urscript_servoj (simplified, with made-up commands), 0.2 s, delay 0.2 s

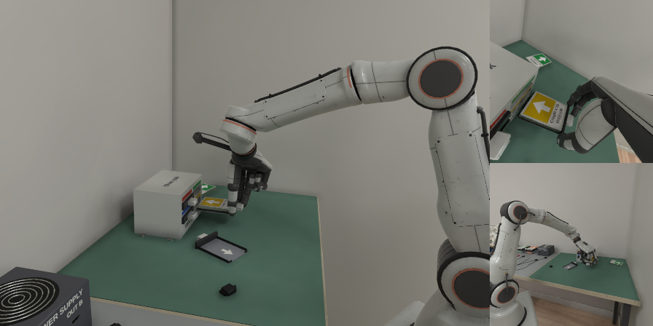R joints -21 13 101 -62 72 78, 641 89 868, 6 2 -100, 55 -84 1, 62, tips 22 17 177, 33 112 178, 10 88 177, -15 61 79, -31 59 72. Torso joints 330. Base. Camera -85 690 1251, 73 -62 -27, -63 -77 6
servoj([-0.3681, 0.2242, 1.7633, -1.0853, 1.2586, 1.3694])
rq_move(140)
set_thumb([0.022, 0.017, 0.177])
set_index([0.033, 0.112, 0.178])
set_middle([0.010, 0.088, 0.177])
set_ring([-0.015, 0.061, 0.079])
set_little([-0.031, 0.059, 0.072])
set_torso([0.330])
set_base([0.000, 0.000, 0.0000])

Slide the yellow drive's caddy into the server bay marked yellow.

servoj([-0.3757, 0.2555, 1.7214, -1.0822, 1.2657, 1.3655])
rq_move(168)
set_thumb([0.025, 0.063, 0.167])
set_index([0.032, 0.089, 0.175])
set_middle([0.008, 0.070, 0.169])
set_ring([-0.015, 0.062, 0.079])
